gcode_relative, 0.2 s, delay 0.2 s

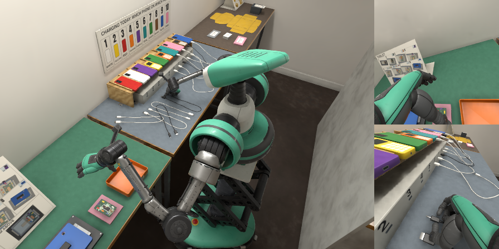R 565 -330 2, 43 7 -90, -5 -99 -11, 9, tips 17 30 106, 18 65 108, 6 44 74, -10 40 66, -21 39 60. L 436 428 203, 7 -16 -98, -91 -42 0, 96, tips 15 12 123, 21 -106 124, 4 -106 125, -13 -107 122, -28 -104 102. Base. Camera -66 763 1014, 27 -64 -72, -89 -45 6

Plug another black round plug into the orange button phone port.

T1 G91 G1 X0.1 Y-6.5 Z-1.0 A-2.1 B-0.2 C0.0 S9.8
